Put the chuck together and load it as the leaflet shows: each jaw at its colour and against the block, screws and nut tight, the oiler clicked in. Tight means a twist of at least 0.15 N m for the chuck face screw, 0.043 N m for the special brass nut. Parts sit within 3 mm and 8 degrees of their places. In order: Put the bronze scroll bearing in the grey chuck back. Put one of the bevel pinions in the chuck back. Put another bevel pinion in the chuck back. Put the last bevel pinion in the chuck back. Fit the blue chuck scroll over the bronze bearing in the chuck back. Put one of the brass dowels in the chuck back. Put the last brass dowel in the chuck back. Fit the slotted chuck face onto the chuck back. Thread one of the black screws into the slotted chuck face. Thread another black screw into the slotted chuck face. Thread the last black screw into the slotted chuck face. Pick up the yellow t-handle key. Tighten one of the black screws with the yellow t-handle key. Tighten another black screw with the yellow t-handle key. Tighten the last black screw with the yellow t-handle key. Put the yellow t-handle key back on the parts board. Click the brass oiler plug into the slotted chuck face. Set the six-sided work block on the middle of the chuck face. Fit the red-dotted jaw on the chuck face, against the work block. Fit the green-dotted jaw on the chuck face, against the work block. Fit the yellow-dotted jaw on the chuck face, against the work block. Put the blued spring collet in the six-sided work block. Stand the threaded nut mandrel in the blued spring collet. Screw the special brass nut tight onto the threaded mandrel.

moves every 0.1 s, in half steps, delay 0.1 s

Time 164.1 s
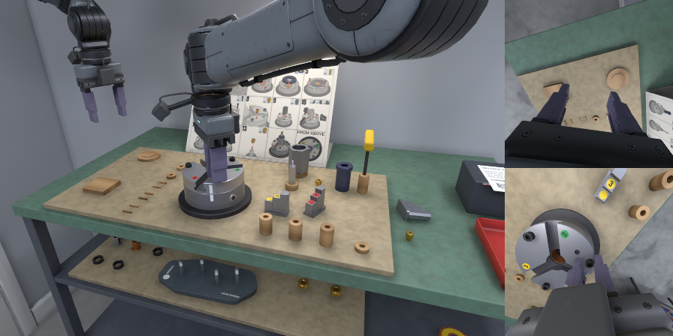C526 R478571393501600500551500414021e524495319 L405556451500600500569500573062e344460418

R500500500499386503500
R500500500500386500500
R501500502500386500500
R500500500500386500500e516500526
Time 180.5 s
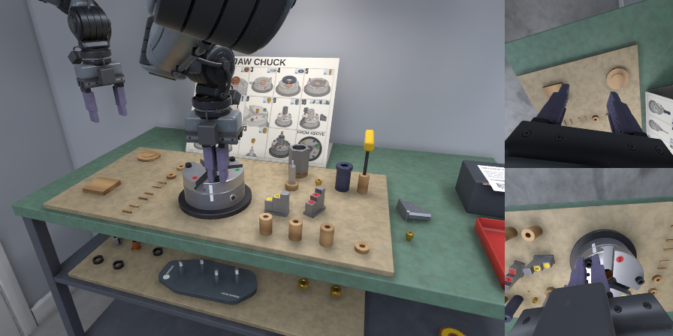C526 R478572394501600500402500519012e492491317 L405556451500600500569500573062e344460418

R497500497498500501510
R497500497498500501509
hold
hold
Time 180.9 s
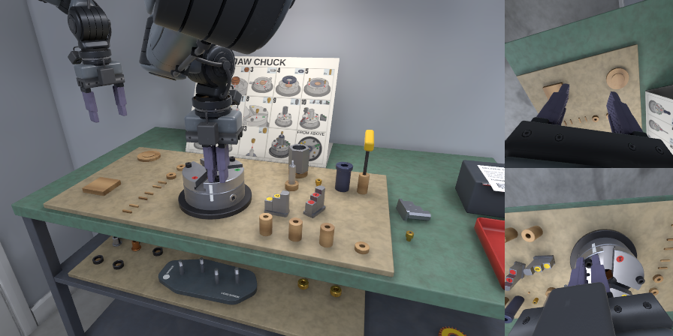C526 R478572393500600500402500520021e492491318 L405556451500600500569500573062e344460418

hold
hold
hold
hold
R501480502500498500500
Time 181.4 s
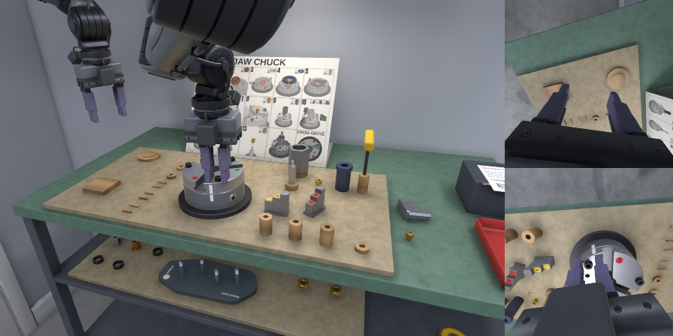C526 R478572393500600500402500519021e492491318 L405556451500600500569500573062e344460418

R505460502500494500521e538514512
R524454507502472499500e590524526
R543456513501448502500e645528538
R565460515498428501500e660514529
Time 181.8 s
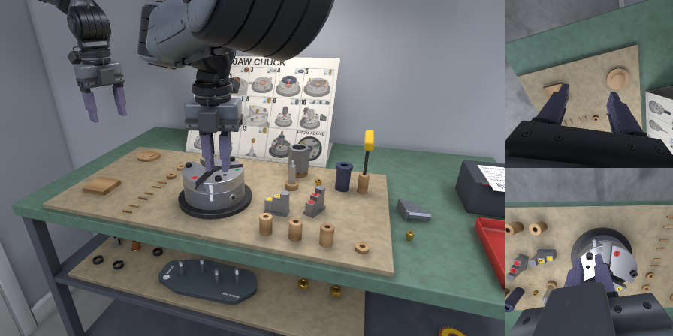C526 R480565394500600501400500509024e502494321 L404556451500600500569500573062e344460418

R577462515497412499500e623498501
R579462515498406501500e569492478
R580468516501406502500e531492468
R583478518500406500500e503494465
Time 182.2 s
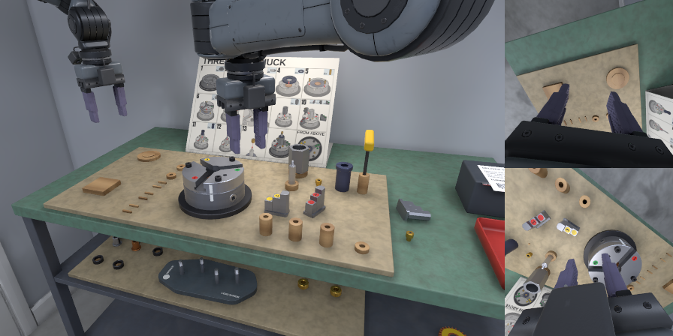C526 R498555398500600500419500442042e529494321 L405556451500600500569500573062e344460418

R585486519500404500500
R585494519500404500500
R585498519500406500500
R588500520500406500500
